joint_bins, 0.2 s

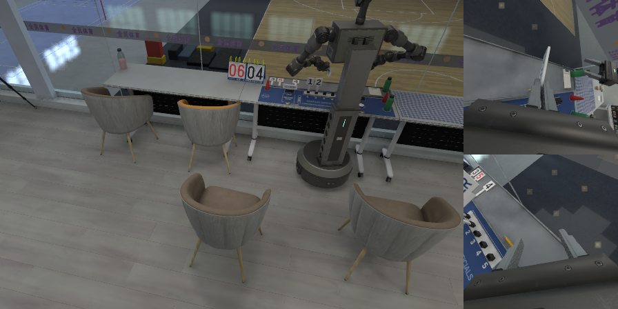R joints 5 65 -45 114 -18 -17 52, 419 -312 960, 53 47 -71, 67 -74 0, 72. L joints 15 28 -50 111 -34 -33 84, 411 16 966, 35 -71 -61, -42 -70 58, 4. Torso joints 944. Base. Camera -2211 1035 2269, 74 -2 -67, -4 -100 0

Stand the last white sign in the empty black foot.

128 128 128 128 128 128 128 167 128 128 128 128 128 128 128 0 128 128 128 127
